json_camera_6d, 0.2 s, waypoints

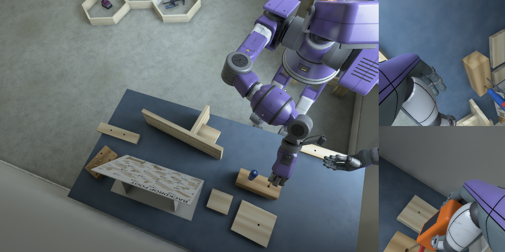R 339 181 914, 8 45 89, -41 83 -38, 35, tips 14 26 124, 21 76 125, 4 77 125, -13 74 122. L 564 139 984, -97 -15 17, -7 -54 -84, 44, tips 15 -17 125, 21 -76 126, 4 -76 125, -12 -76 121. Base. Camera 1194, -8 -41 -91
{"right": {"position": [0.339, 0.181, 0.914], "rotation": [0.907, 0.339, -0.249, -0.413, 0.827, -0.381], "gripper": 0.035, "thumb": [0.014, 0.026, 0.124], "index": [0.021, 0.076, 0.125], "middle": [0.004, 0.077, 0.125], "ring": [-0.013, 0.074, 0.122]}, "left": {"position": [0.564, 0.139, 0.984], "rotation": [-0.217, 0.832, -0.511, -0.069, -0.535, -0.842], "gripper": 0.044, "thumb": [0.015, -0.017, 0.125], "index": [0.021, -0.076, 0.126], "middle": [0.004, -0.076, 0.125], "ring": [-0.012, -0.076, 0.121]}, "base": [0.000, 0.000, 0.000]}

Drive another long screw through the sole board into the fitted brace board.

{"right": {"position": [0.339, 0.181, 0.913], "rotation": [0.907, 0.339, -0.249, -0.413, 0.827, -0.382], "gripper": 0.020, "thumb": [0.019, 0.075, 0.097], "index": [0.020, 0.044, 0.115], "middle": [0.004, 0.058, 0.119], "ring": [-0.013, 0.073, 0.122]}, "left": {"position": [0.564, 0.139, 0.984], "rotation": [-0.217, 0.832, -0.511, -0.069, -0.535, -0.842], "gripper": 0.044, "thumb": [0.016, -0.017, 0.125], "index": [0.021, -0.077, 0.126], "middle": [0.004, -0.076, 0.125], "ring": [-0.012, -0.076, 0.121]}, "base": [0.000, 0.000, 0.000]}
